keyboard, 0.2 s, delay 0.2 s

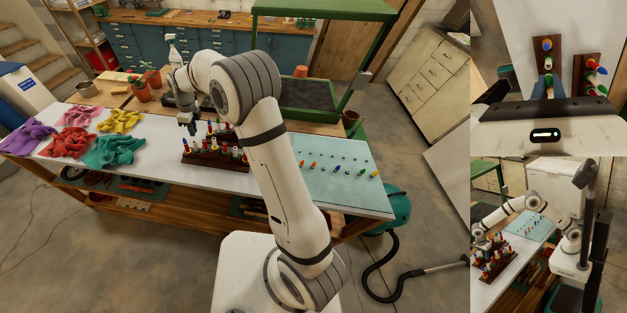R -180 522 548, 0 100 0, 19 0 98, 16. Base. Camera 707, 0 79 62, 100 0 0

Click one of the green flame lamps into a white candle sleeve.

> a1 f1 x16
